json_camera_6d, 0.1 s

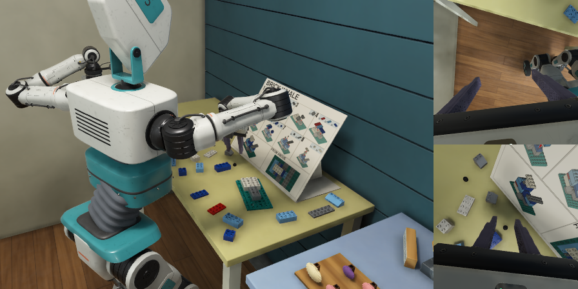R 78 19 1537, 14 63 76, 93 17 -31, 44. L -504 -127 1547, -1 89 45, 76 30 -57, 128. Base. Camera 1569, 1 -89 -45
{"right": {"position": [0.078, 0.019, 1.537], "rotation": [0.329, -0.755, 0.567, 0.935, 0.173, -0.311], "gripper": 0.044}, "left": {"position": [-0.504, -0.127, 1.547], "rotation": [0.650, -0.336, 0.681, 0.760, 0.305, -0.575], "gripper": 0.128}, "base": [0.000, 0.000, 0.000]}

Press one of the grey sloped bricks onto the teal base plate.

{"right": {"position": [0.065, -0.004, 1.587], "rotation": [0.403, -0.801, 0.442, 0.886, 0.222, -0.407], "gripper": 0.044}, "left": {"position": [-0.504, -0.127, 1.548], "rotation": [0.650, -0.336, 0.681, 0.760, 0.303, -0.575], "gripper": 0.128}, "base": [0.000, 0.000, 0.000]}
